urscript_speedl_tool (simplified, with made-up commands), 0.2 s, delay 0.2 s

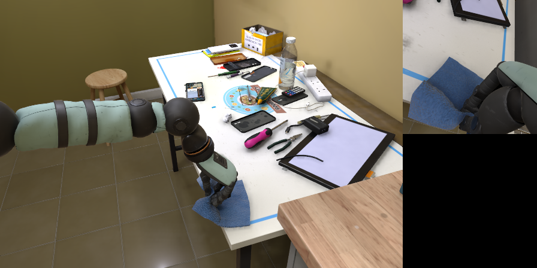R -4 547 538, -26 97 -2, 96 26 4, 0, tips 14 39 125, 21 50 125, 5 49 126, -11 47 122, -28 48 110. Camera 586, -3 57 82, 100 6 0

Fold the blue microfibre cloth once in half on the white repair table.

speedl(in_tool([0.002, -0.017, 0.020, -0.33, 0.01, 0.00]), a=5)
rq_move(255)
set_thumb([0.000, 0.000, 0.000])
set_index([0.000, 0.000, 0.000])
set_middle([0.000, 0.000, 0.000])
set_ring([0.000, 0.000, 0.000])
set_little([0.000, 0.000, 0.000])
